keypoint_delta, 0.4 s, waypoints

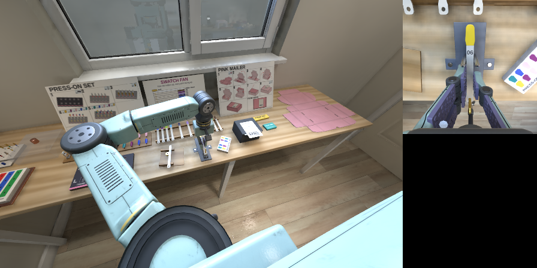R 9 534 419, 0 100 0, 96 0 26, 10. Base. Camera 589, 0 74 67, 100 0 0

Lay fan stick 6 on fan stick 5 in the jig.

R500497500485500496514500503 B500500500
